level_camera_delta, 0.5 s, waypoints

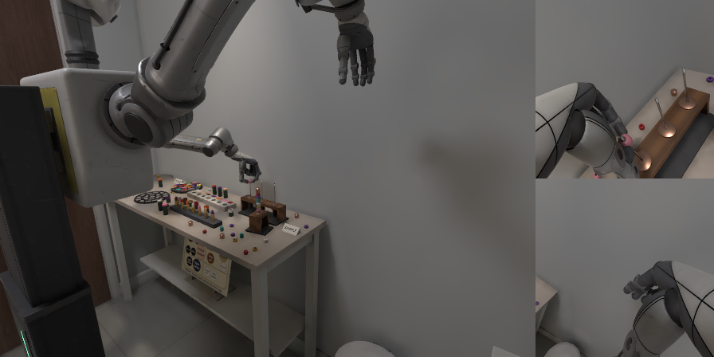R 211 -39 764, 0 100 0, 62 0 78, 104, tips 9 -10 133, 25 112 135, 7 113 135, -11 113 131. L -86 357 1198, 7 98 -16, -90 -1 -43, 5, tips 17 -35 122, 18 -66 123, 7 -48 73, -11 -45 64. Base. Camera 1298, -1 27 96, 100 2 0

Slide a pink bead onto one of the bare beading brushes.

R500500500500500500500 L500561500500500500498t500499500i500501500m500500500r500500500 B500500500
